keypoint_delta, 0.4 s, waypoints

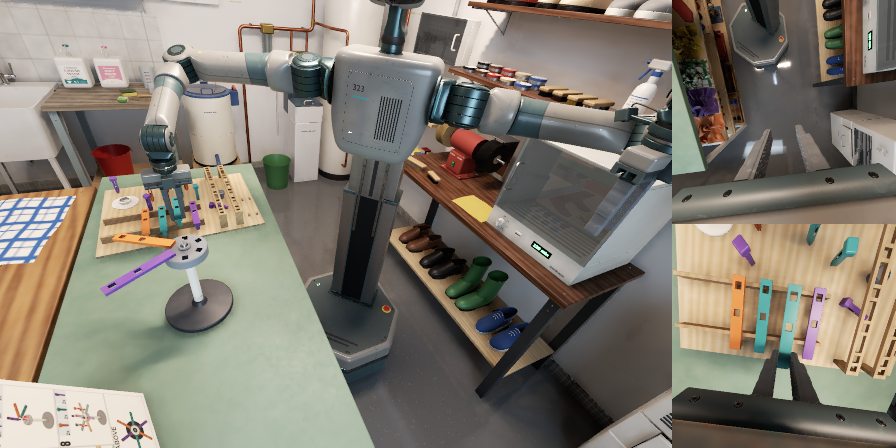R -460 631 812, 1 100 -1, 90 0 45, 21. L 572 322 488, 1 100 1, 91 -1 40, 44. Base. Camera 1595, 6 60 79, 100 -10 0

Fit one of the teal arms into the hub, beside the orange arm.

R555419403508501507490501499 L500501499 B500500500
